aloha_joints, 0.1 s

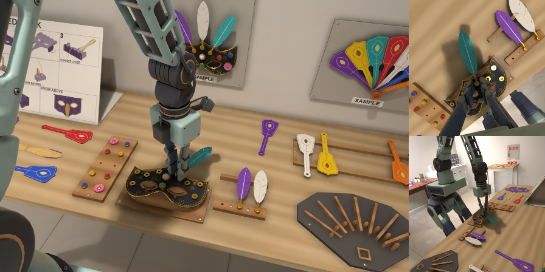R joints 7 34 -6 122 8 25 10, 421 -83 73, -1 0 -100, -49 -87 0, 18. Torso joints 361. Camera -31 -232 615, 73 14 -67, 21 -98 3
[0.115, 0.585, -0.109, 2.136, 0.146, 0.433, 0.169, 0.13, 0.361]

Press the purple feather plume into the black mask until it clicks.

[0.112, 0.573, -0.112, 2.136, 0.144, 0.445, 0.170, 0.13, 0.362]
